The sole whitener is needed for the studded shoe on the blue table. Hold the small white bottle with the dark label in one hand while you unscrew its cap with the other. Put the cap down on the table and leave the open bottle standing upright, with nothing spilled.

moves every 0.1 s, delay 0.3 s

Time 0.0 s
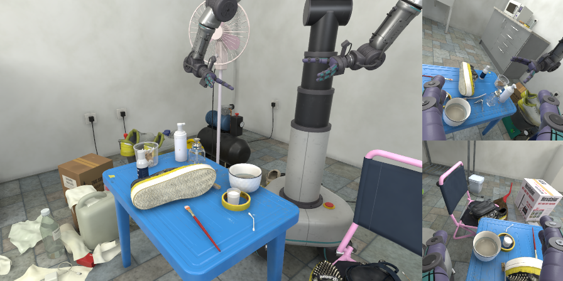C520 R509533474558534426430475433083t500450596i508549597m492549597e508470495 L574517449402519492485460590083t500550596i508451597m492451597e636458441

hold
R498498499501502500500t500504500i500496500m500496500 L500499500502499500500t500496500i500504500m500504500
R495496499503505500500t500507500i500493500m500493500 L501497499505497500500t500493500i500507500m500507500
R491493497507510501500t500510500i500490500m500490500 L502493497510494501500t500490500i500510500m500510500
R486488495510515501500t500510500i500490500m500490500 L502490497516491502500t500489500i500510500m500510500
R481484494512521500500t500509500i500490500m500490500 L502488496521488503500t500491500i500511500m500511500
R477482493514525500500t500507500i500496500m500496500 L503486495525486504500t500493500i500504500m500504500
R476481493514527501500t500506500i500496500m500496500 L503485495526485505500t500495500i500504500m500504500
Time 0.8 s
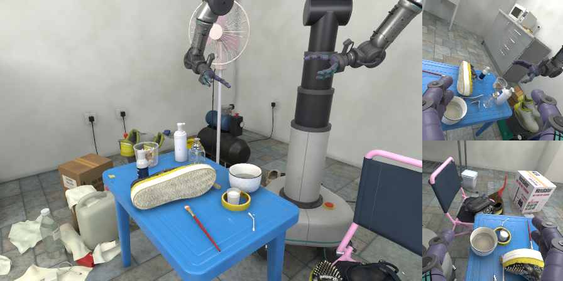C520 R504530473547542422421480442067t500460596i508539597m492539597e503461493 L574514448403519486478447582067t500540596i508461597m492461597e638456440

R476481493512527501500t500502500i500500499m500500499e485457524 L503485495524486505500t500498501i500504500m500504500
R478482493510527500500t500509500i500488499m500488499e489466549 L503485495523487506500t500506500i500500499m500500499
R481485492507525500500t500497500i500499500m500499500e500482570 L502487495521487506500t500503500i500502500m500502500
R482485492506524501500t500499499i500499500m500499500 L502488496519487506500t500498499
R481485493506523501500t500498499 L503488496518488507500t500488499i500509500m500509500
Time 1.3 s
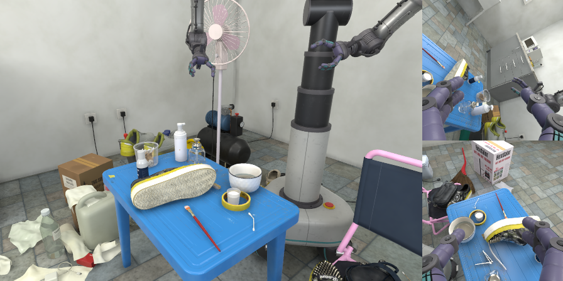C520 R491521469506561421402489484051t500469597i508531597m492531597e494439504 L576506445407521470468415541055t500534597i508468597m492468597e645454438

R481485494505521499500i500501500m500501500 L503489496518489508500t500472494i500521497m500521497
R481486494504520498500t500501500 L502490496517489508500t500500499i500499500m500499500
R478485494505522497500 L502488496518489508500t500504500i500497500m500497500
R475483493506524494500 L502487495519488509500t500512502i500489501m500489501
R474481491506523492500 L502488495518487510500t500506501
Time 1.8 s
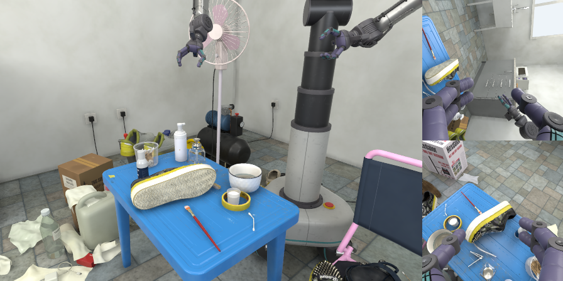C520 R480513465475568431404489524050t500469596i508530597m492530597e497436524 L577500442412521457475403502027t500518594i508481596m492481596e650454439

R474481491505521492500 L502489496517488511500
R474481491505521491500 L502488496516489511500
R472479490505522491500 L502488496517488511500
R470478488505524491500 L502487496518487512500
R471478488504525491500 L503486495518486514500
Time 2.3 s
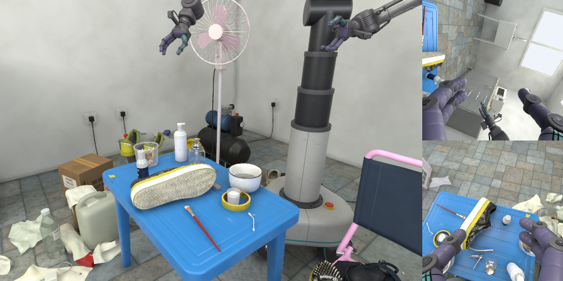C520 R466503461461579453420497560050t500469596i508530597m492530597e495428517 L579493440419522445498406466049t500531596i508470597m492470597e655456440

R473479489504523492500 L503485494519485516500
R478482492504519494500 L503485494519484518500
R485488495502514496500 L503485494518484519500
R491493497501508498500 L503484495518484520500
L502484495517484520500
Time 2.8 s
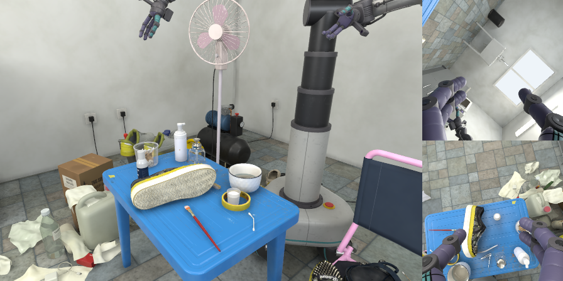C520 R451492456459588477452500588050t500469596i508530597m492530597e494431509 L580486437430522432535428440050t500531596i508470597m492470597e658460442

R499499500500501500500 L502484495516485521500
R500500500 L502485494515485522500e498518512
L503485494514485521500e499525519
L503486495512486519500e497526522
L502489496509489516500e495521520
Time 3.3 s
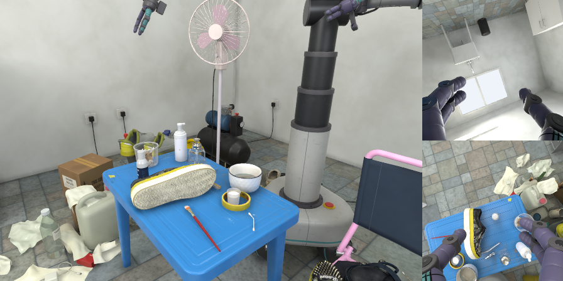C520 R449491455459589481459500591050t500469596i508530597m492530597e494433507 L582477433443521420574470440050t500531596i508470597m492470597e657467447

L501493498506493511500e496514514
L501496499503496506500e497508508
hold
hold
L500500500500500500500
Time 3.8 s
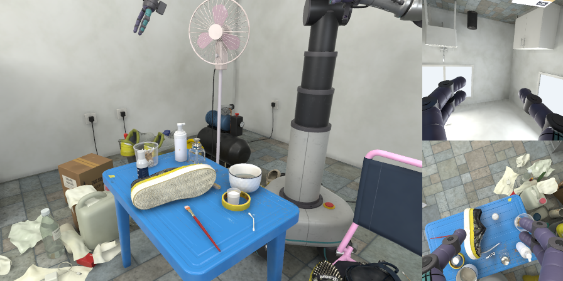C520 R449491455459589481459500591050t500469596i508530597m492530597e494433507 L583473431453521414588499452050t500531596i508470597m492470597e656476456

R500501500 L500501500
R500505500e500505500 L500505500e500505500
R500509500e500510500 L500509500e500510499
R500512500e500514501 L500512500e500514499
R500516500e500517501 L500515500e500517500
R500519500e500519500 L500520500e500519500
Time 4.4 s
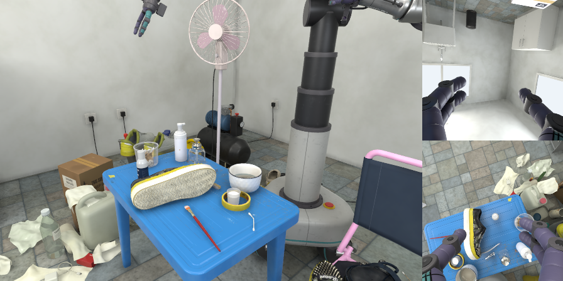C520 R449493455459589481459500591050t500469596i508530597m492530597e494435507 L583475431453521414588500452050t500531596i508470597m492470597e656479456

R501523500e500521499 L500523500e501521501
R501525500e500522499 L500525500e501521502
R500523500e500521499 L501523500e501521501
R500519500e500520500 L501520500e501520500
R500519501e500520501 L500519500e500520500
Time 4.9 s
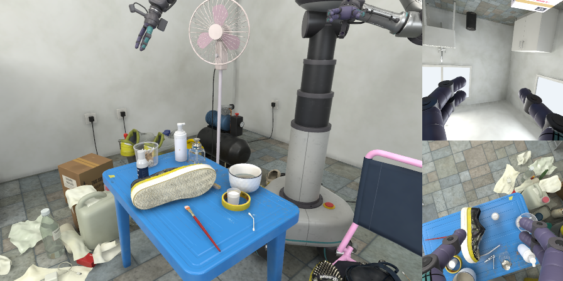C520 R449505455459589481459500591050t500469596i508530597m492530597e494446507 L583486431453521414588500452050t500531596i508470597m492470597e656489456

R500519500e500520500 L500520500e500520500
R500520500e500520500 L500520501e500520500
R500519500e500519500 L500519501e500520500
R500518500e500519500 L500518500e500519500
R500518501e500519500 L500518500e500519500
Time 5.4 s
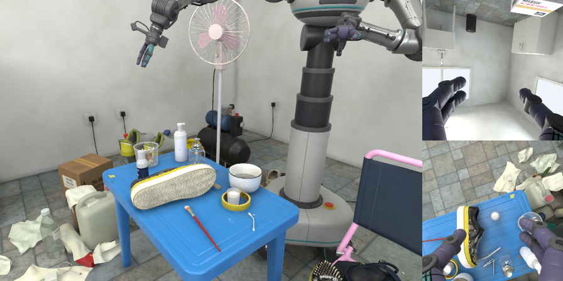C520 R449516455459589481459500591050t500469596i508530597m492530597e494457507 L583498431453521414588500452050t500531596i508470597m492470597e656500456

R500518500e500519500 L500518500e500519499
R500520500e500520500 L500520500e500520500
R500520500e500520500 L500521500e500520500
R501519500e500520500 L501520500e500520500
R501519500e500520501 L501518500e500520500
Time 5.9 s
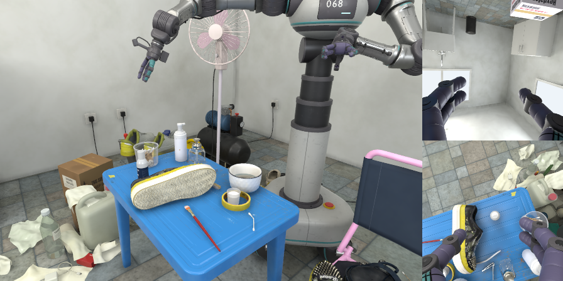C520 R449528455459589481459500591050t500469596i508530597m492530597e494468507 L583509431453521414588500452050t500531596i508470597m492470597e656511456

R500520500e500520500 L500520500e500520500
R500520500e500520500 L500520500e500520500
R500519500e500520500 L500519500e500520500
R500520501e500520500 L500520500e500520500
R500519501e500519500 L500520500e500520500
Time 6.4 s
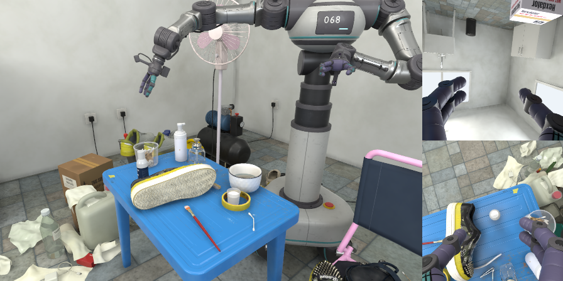C520 R449538455459589481459500591050t500469596i508530597m492530597e494479507 L583519431453521414588500452050t500531596i508470597m492470597e656522456

R500519500e500520500 L500520501e500520500
R500520500e500520500 L500520501e500520500
R500519500e500520500 L500518500e500520499
R500520500e500520500 L500519500e500520500
R500519500e500520500 L500519500e500520500
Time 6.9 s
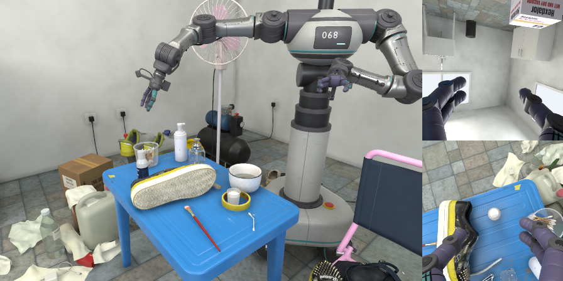C520 R449548455459589481459500591050t500469596i508530597m492530597e494490507 L583531431453521414588500452050t500531596i508470597m492470597e656533456

R500519500e500520500 L500519500e500520500
R500520500e500520500 L500520500e500520500
R501520500e500520500 L500520500e501520500
R501519500e500519500 L501519500e500520500
R500518500e500519500 L501518500e500520499
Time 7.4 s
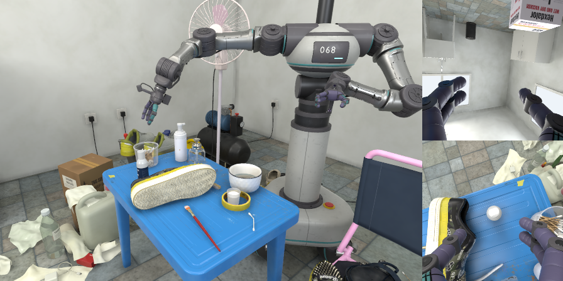C520 R449559455459589481459500591050t500469596i508530597m492530597e494501507 L583541431453521414588500452050t500531596i508470597m492470597e656544456

R500516500e500519501 L500517500e499520498
R500513500e500516502 L500513500e498517498
R500508500e500511501 L500508500e499511499
R500504500e500505500 L500504500e500505500
R500502500
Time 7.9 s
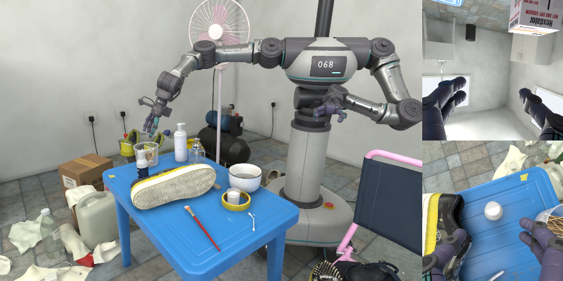C520 R449569455459589481459500591050t500469596i508530597m492530597e494511507 L583551431453521414588500452050t500531596i508470597m492470597e656555456

hold
hold
R499503500
R498506499
R496510498
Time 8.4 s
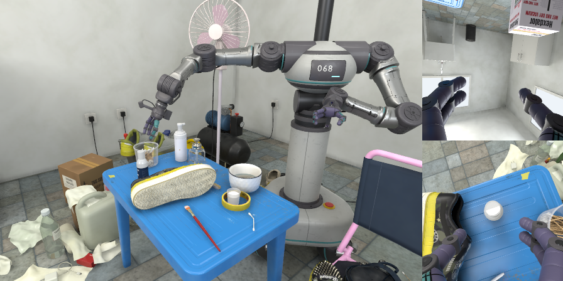C520 R449570455459589481459500591050t500469596i508530597m492530597e494512507 L583552431453521414588500452050t500531596i508470597m492470597e655556456

R494513497
R493517497
R492519496500500501500t500501500i500498500m500498500
R492519496t500505500i500495500m500495500
R493517496
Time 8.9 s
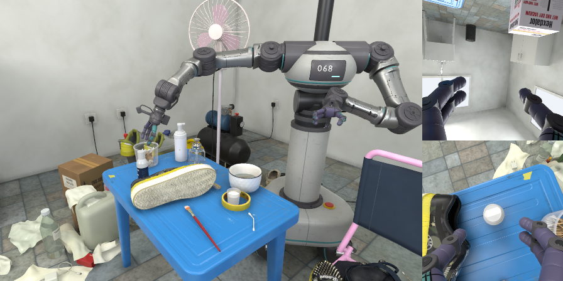C520 R446576454459589481459500591050t500469596i508530597m492530597e494517503 L583552431453521414588500452050t500531596i508470597m492470597e655556456

R494514497t500502500i500498500m500498500
R495511498t500509499i500492499m500492499
R496508499t500503500i500498500m500498500
R498505499t500499500i500501500m500501500
Ri500503500m500503500
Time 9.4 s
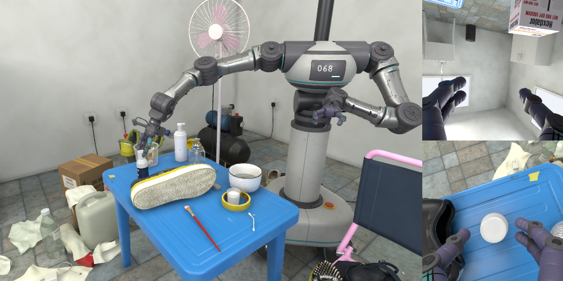C520 R442585452458589481459500591035t500477596i508523597m492523597e496524496 L583552431453521414588500452050t500531596i508470597m492470597e655556456

hold
Rt500502500i500498500m500498500
Rt500505500i500495500m500495500
hold
Rt500505500i500495500m500495500
Rt500505500i500495500m500495500
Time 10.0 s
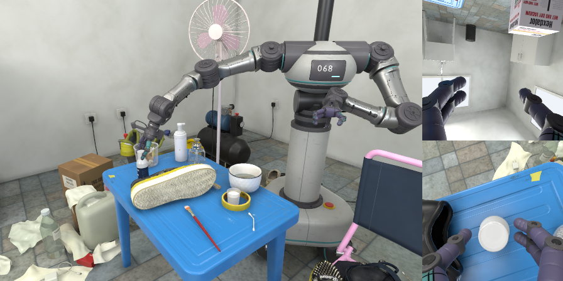C520 R442586452458589481459500591036t500476596i508523597m492523597e496525495 L583552431453521414588500452050t500531596i508470597m492470597e655556456

Rt500505500i500495500m500495500
Rt500505500i500495500m500495500
Rt500505500i500495500m500495500
Rt500503500i500495500m500499500
Rt500501500i500499500
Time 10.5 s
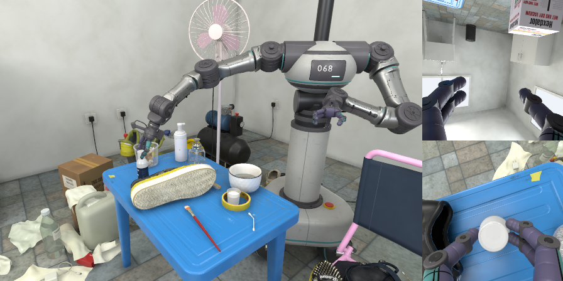C520 R442586452458589481459500591022t500483596i508516597m492517597e496525495 L583552431453521414588500452050t500531596i508470597m492470597e655556456

Rt500509497i500494498m500493498
Rt500516493i500489496m500487496
Rt500521489i500484493m500483493
Ri500485494m500483493
Ri500485494m500482493
Rt500519491
hold
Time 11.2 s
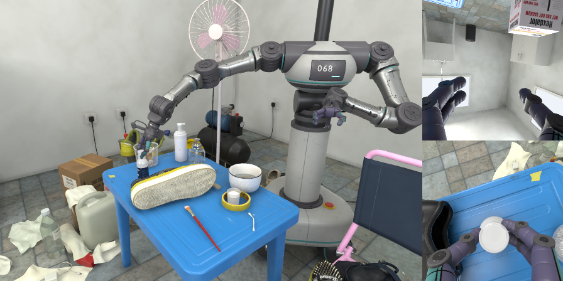C520 R442586452458589481459500591016t500487595i508513596m492515597e496525495 L583552431453521414588500452050t500531596i508470597m492470597e655556456

R500499500
R500496500
R500491500
R500483500
R500476500
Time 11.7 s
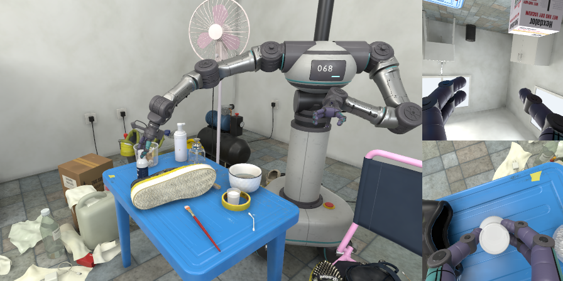C520 R442585452458589481459500591016t500487595i508513596m492515597e496525495 L583552431453521414588500452050t500531596i508470597m492470597e655556456

R501470500
R503467500501499500500i500489496m500481493
R509469499502496499500
R517472497503493499500
R527476496504489498500
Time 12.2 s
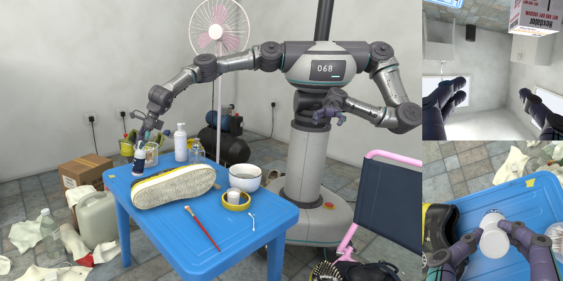C520 R442574451458589481459500591014t500487595i508510596m492516597e494518500 L583552431453521414588500452050t500531596i508470597m492470597e655556456

R535479495505486498500m500480491
R540481494505484498500
R543482493505483497500
R543483493505483497500
R543484493505482497500
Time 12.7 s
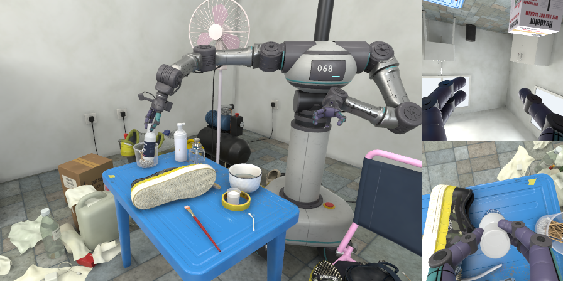C520 R458559449465592480440494579014t500487595i508510596m492516597e494510508 L583552431453521414588500452050t500531596i508470597m492470597e655556456

R543485492505482497500
R544487491505482498500
R544490489504482498500
R544492488503482497500
R544493487503482497500
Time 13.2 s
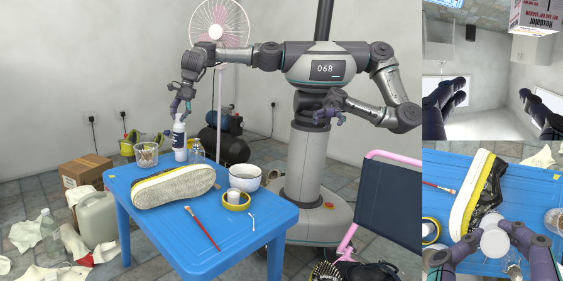C520 R479552445475595479418491557014t500487595i508510596m492516597e494509509 L583552431453521414588500452050t500531596i508470597m492470597e655556456

R544494486503482498500
R544494486502482498500
R544494486502482497500
R544494486501482497500
R544494486501482498500
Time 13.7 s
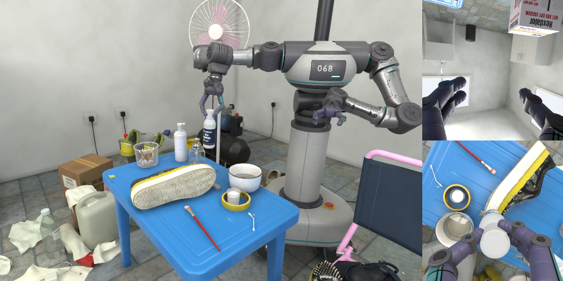C520 R506548438488597479403492522014t500487595i508510596m492516597e494513499 L583552431453521414588500452050t500531596i508470597m492470597e655556456

R544494487501482498500
R545495487500482498500
R545495487499482498500e514508468
R544494487499482497500e516505469
R544494486499482497500e518498469
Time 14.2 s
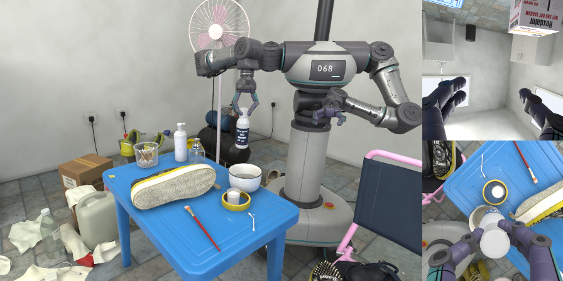C520 R528545431498598478400496491014t500487595i508510596m492516597e498516482 L583552431453521414588500452050t500531596i508470597m492470597e655556456

R544494486499481498500
R544495487498482498500
R543495487498483498500
R539494488498484498500
R533495490498486498500
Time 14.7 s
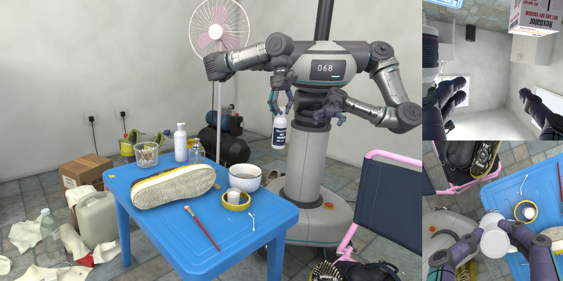C520 R553542423510597478410500457014t500487595i508510596m492516597e509517465 L583552431453521414588500452050t500531596i508470597m492470597e656556456

R524497493498490499500
R515498495499494499500
R507499498
hold
R500499500499500500500
